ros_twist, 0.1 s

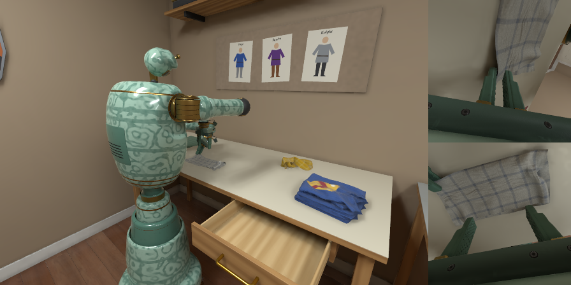R 386 -14 925, 0 -1 -100, -1 -100 1, 79. L 454 116 823, -65 -2 -76, -76 0 65, 12. Base. Camera -505 -886 1320, 72 63 -29, 66 -75 -1

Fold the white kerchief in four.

right_twist: {linear: {x: 0.011, y: 0.005, z: -0.023}, angular: {x: 0.00, y: 0.01, z: 0.09}}
right_gripper: {position: 0.082}
left_twist: {linear: {x: 0.068, y: -0.002, z: 0.026}, angular: {x: 0.01, y: -0.12, z: 0.00}}
left_gripper: {position: 0.012}
cmd_vel: {linear: {x: 0.000, y: 0.000}, angular: {z: 0.00}}
